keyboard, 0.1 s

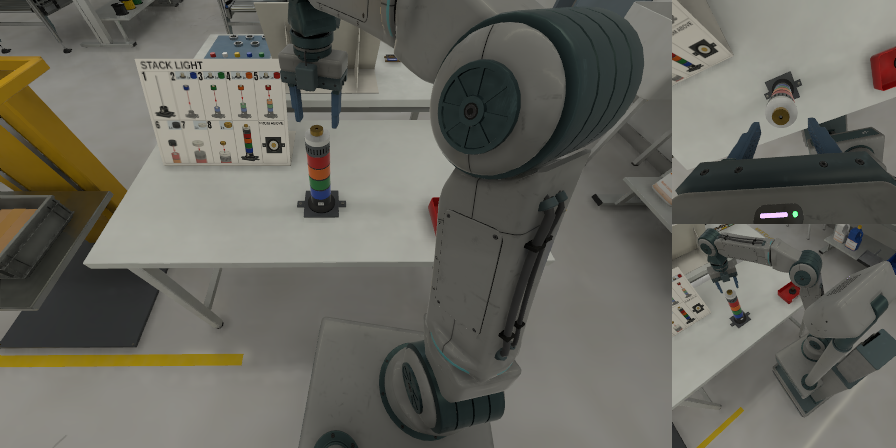R -39 308 490, 0 100 0, 96 0 -29, 67. Base. Head 9 54. Camera 1373, 0 81 58, 100 0 0

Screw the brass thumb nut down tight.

> d8 r9 s16 z22
